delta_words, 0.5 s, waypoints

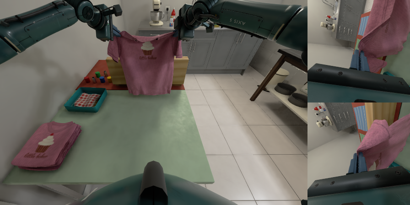R 101 143 622, -26 52 81, 0 84 -54, 3. L -168 143 620, 25 52 82, 0 84 -54, 3. Base. Head 0 43. Camera 1349, 0 68 73, 100 0 0

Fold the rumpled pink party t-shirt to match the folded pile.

R left 1 down 45 near 16 tipnear 2 open 1 L down 45 near 16 tipnear 2 B500500500
